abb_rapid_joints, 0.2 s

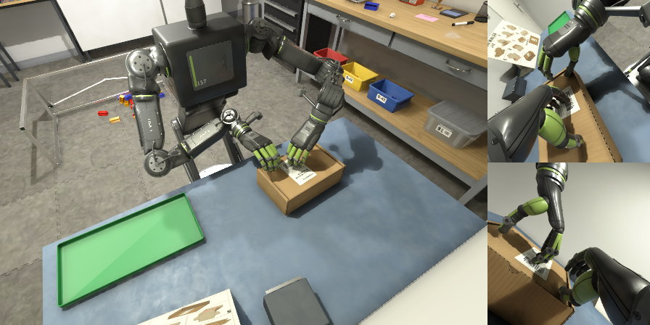R joints 38 17 -80 121 -35 -88 69, 438 35 110, 66 5 -75, 73 16 66, 32, tips 15 25 124, 21 72 125, 4 72 125, -12 73 121, -27 75 109. L joints 53 45 -50 105 84 -81 -32, 439 157 104, -1 12 -99, -17 98 12, 75, tips 15 -4 124, 21 -89 125, 5 -98 125, -12 -90 122, -27 -88 109. Torso joints 403. Base. Camera 901 -298 760, -60 30 -74, 49 87 -4
T_ROB_R: MoveAbsJ [38.2,16.9,-80.4,120.8,-34.9,-87.8,69.1], vmax, fine, tool0;
T_ROB_R: g_MoveTo 32.3;
T_ROB_R: Set_thumb [15.0,24.8,123.9];
T_ROB_R: Set_index [21.0,72.2,125.4];
T_ROB_R: Set_middle [3.8,71.9,125.1];
T_ROB_R: Set_ring [-12.0,73.1,121.2];
T_ROB_R: Set_little [-27.4,74.7,109.1];
T_ROB_L: MoveAbsJ [53.2,45.2,-49.7,105.2,83.7,-81.4,-31.7], vmax, fine, tool0;
T_ROB_L: g_MoveTo 74.5;
T_ROB_L: Set_thumb [14.8,-4.0,124.5];
T_ROB_L: Set_index [20.9,-89.4,124.8];
T_ROB_L: Set_middle [5.4,-97.5,125.4];
T_ROB_L: Set_ring [-12.5,-89.8,121.8];
T_ROB_L: Set_little [-26.9,-88.4,109.4];
Set_torso [402.5];
Set_base [0.0,0.0,0.0];

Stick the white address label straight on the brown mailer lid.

T_ROB_R: MoveAbsJ [38.0,16.9,-80.6,120.4,-35.0,-87.7,69.5], vmax, fine, tool0;
T_ROB_R: g_MoveTo 43.9;
T_ROB_R: Set_thumb [16.0,12.8,124.9];
T_ROB_R: Set_index [21.0,72.0,125.2];
T_ROB_R: Set_middle [4.3,72.0,125.4];
T_ROB_R: Set_little [-27.2,74.7,109.7];
T_ROB_L: MoveAbsJ [55.6,42.4,-50.4,97.2,83.9,-83.3,-36.1], vmax, fine, tool0;
T_ROB_L: g_MoveTo 70.2;
T_ROB_L: Set_thumb [15.0,-3.8,124.4];
T_ROB_L: Set_index [20.9,-89.5,124.8];
T_ROB_L: Set_middle [4.4,-88.5,126.4];
T_ROB_L: Set_ring [-12.5,-90.4,121.8];
T_ROB_L: Set_little [-27.1,-91.8,108.1];
Set_base [0.0,0.1,0.0];
